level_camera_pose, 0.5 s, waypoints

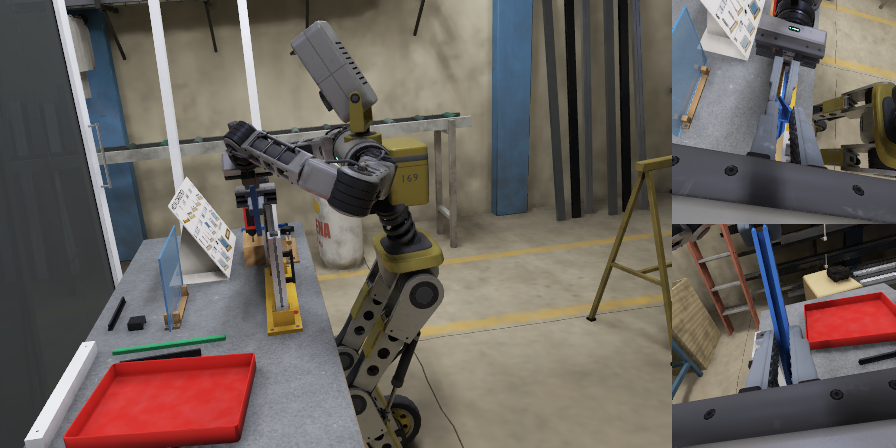R -241 398 1409, 12 18 -98, -99 -1 -12, 13. L -233 311 1344, -9 65 76, 99 0 12, 13. Base. Camera 1436, -2 31 95, 100 8 0
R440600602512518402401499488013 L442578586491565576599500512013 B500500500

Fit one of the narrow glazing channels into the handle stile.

R440600602512517402401500488029 L442578586491565576599500512000
